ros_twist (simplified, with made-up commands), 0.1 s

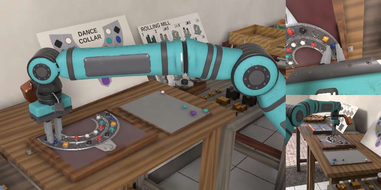R 906 406 869, -1 0 -100, 34 94 0, 17. Camera 255 1126 1450, 40 -81 -43, -89 -45 1

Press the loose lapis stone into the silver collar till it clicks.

twist: {linear: {x: -0.102, y: -0.167, z: 0.052}, angular: {x: 0.00, y: 0.00, z: 0.00}}
gripper: {position: 0.026}
